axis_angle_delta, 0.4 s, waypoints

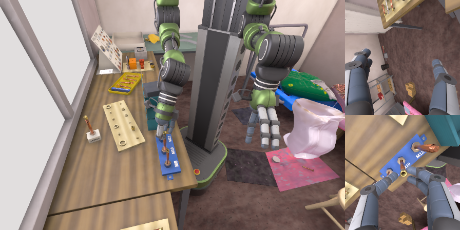R 449 105 142, -5 -6 -100, -96 -27 7, 19, tips 0 -19 146, 12 17 146, -12 17 146. L 380 389 258, 62 35 -71, -61 -35 -71, 126, tips 0 75 145, 12 -74 147, -12 -74 147. Base. Camera 759 396 601, -58 -48 -65, -65 76 1

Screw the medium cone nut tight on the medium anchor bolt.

right position: 0.0 -0.1 0.0; rotation: 0.64 -0.39 0.67 0.1; gripper: 1.1; thumb: 0.0 0.5 0.0; index: 0.0 -0.5 -0.1; middle: 0.0 0.0 0.0
left position: 0.0 0.0 0.0; rotation: -0.60 0.75 -0.28 0.4
base: 0.0 0.0 0.0
